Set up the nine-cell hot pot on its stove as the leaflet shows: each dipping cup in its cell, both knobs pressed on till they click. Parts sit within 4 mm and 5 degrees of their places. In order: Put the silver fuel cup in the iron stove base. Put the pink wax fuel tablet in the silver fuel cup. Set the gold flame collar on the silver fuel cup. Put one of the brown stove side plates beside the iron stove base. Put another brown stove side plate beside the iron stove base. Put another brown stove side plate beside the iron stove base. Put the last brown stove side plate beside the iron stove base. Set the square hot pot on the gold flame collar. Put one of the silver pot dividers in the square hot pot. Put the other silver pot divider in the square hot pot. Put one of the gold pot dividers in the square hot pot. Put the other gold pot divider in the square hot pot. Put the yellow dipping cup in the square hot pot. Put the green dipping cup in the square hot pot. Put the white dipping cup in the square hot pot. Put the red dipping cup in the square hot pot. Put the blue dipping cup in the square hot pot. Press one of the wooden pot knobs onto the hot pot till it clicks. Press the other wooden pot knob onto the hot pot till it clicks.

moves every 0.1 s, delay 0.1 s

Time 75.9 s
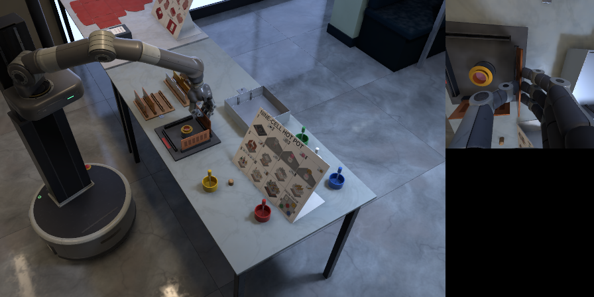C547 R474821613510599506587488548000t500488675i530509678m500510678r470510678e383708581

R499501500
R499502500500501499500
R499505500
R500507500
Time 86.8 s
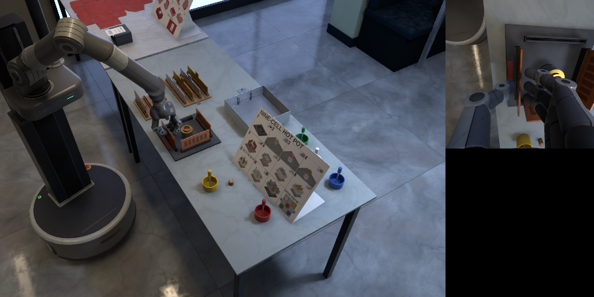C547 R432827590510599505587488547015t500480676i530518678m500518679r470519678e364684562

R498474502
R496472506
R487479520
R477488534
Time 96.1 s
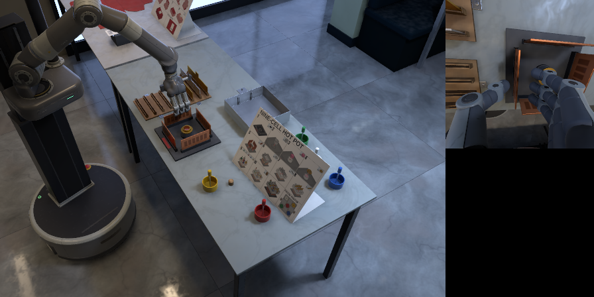C547 R443820622510599489552485416040t500467676i530530678m500530678r470531678e370683605

R529477501494477487500
R532474500494474485500
R533474499495473484500
R534474499497473483500
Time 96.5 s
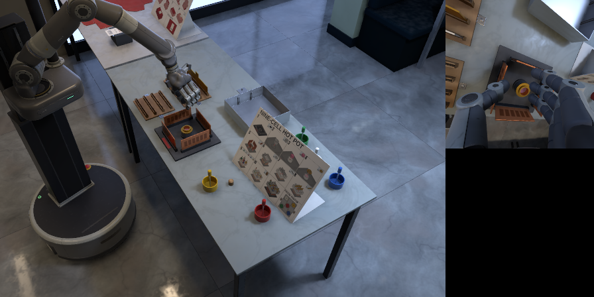C547 R457809623533594488573467440040t500467676i530530678m500530678r470531678e366678606

R534475499499473483500
R536478498500473484500
R537482497500473485500
R536489498501476487500
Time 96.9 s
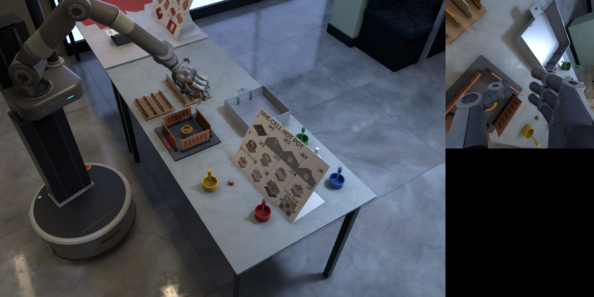C547 R473799623556583505581447474040t500467676i530530678m500530678r470531678e363674601

R534495498501479489500
R533501498500480491500e519530449
R535507498499481492500
R537513498498483493500e522553448
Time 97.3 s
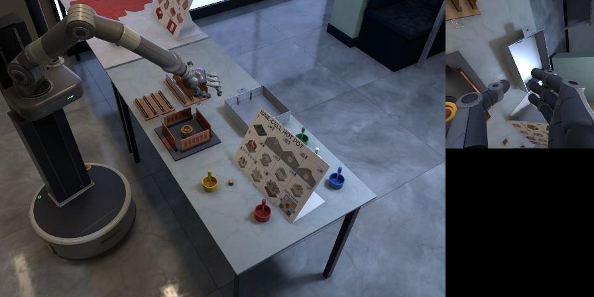C547 R487797623563574524576435500040t500467676i530530678m500530678r470531678e369683582

R539523497496485494500e524559465
R540533499494486495500e526563485
R539539501493487495500e525564499
R536542500493488495500e521565504
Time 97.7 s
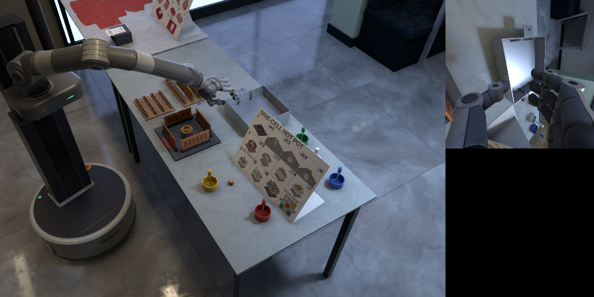C547 R505808623562572532569431522040t500467676i530530678m500530678r470531678e380707567

R526536499495492496500e514553505
R514528498497496497500
R506516500
hold
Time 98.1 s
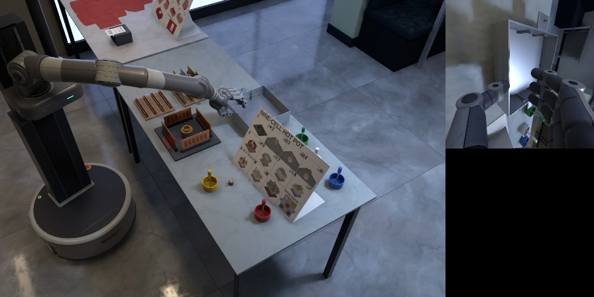C547 R514822622561571534562430535040t500467676i530530678m500530678r470531678e387730569

R500501500
hold
hold
R500508500
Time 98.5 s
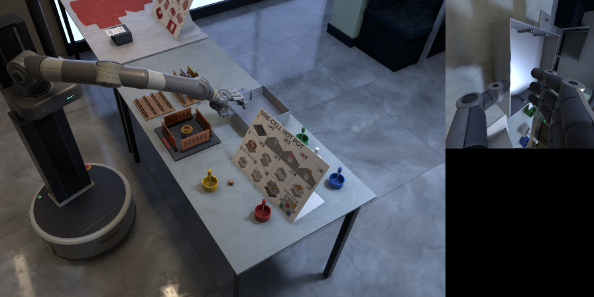C547 R515822623562571534562429534040t500467676i530530678m500530678r470531678e387732570

R499519499
R499527499
R500529499
R500528500
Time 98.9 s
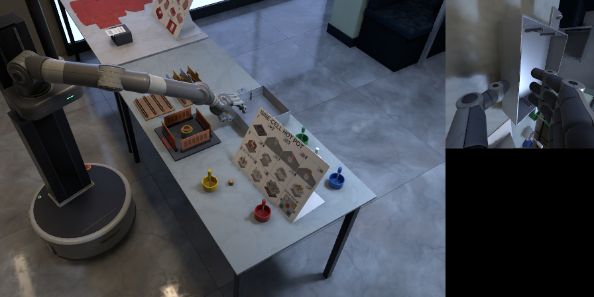C547 R514831622562571534562430534040t500467676i530530678m500530678r470531678e388737570

R500524500
R500515500
hold
hold
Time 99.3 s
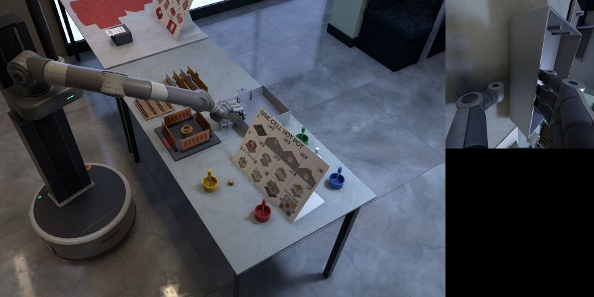C547 R515840622562571534562429534039t500468676i530530678m500530678r470531678e388745572

hold
Rt500505500i500494500m500495500r500495500
hold
Rt500505500i500494500r500495500
Rt500505500i500494500m500496500r500495500
